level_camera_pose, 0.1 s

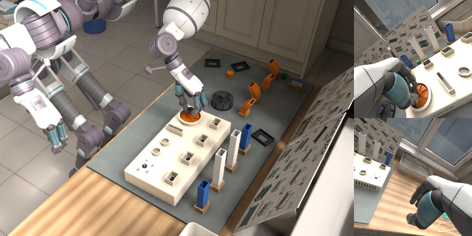R -353 842 810, 0 100 0, 66 0 -75, 28, tips 21 34 153, 29 82 154, 6 83 154. L 61 956 1088, 7 100 -1, -86 6 51, 16, tips 21 -38 153, 33 -76 154, 9 -74 154. Base. Camera 1077, 1 68 73, 100 -1 0
R412711452500600500566500425028t500500500i500500500m500500500 L515739522507600499414506551016t500500500i500500500m500500500 B500500500

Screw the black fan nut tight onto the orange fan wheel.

Rt501499500m500501500 L515739522506600497424506564001t501483495i498509497m500506498
